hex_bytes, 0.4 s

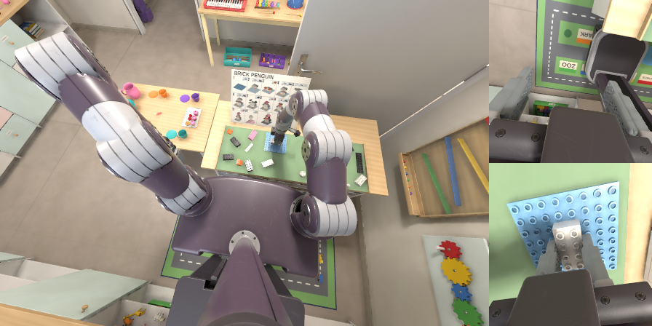R 191 856 474, 0 100 0, 17 0 99, 30. L -336 687 295, 0 100 0, 99 0 -17, 94. Base. Camera 894, 0 93 36, 100 0 0

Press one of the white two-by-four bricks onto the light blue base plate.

7FE7E08658257F17FFC737F77FD7FF800800800000800800800
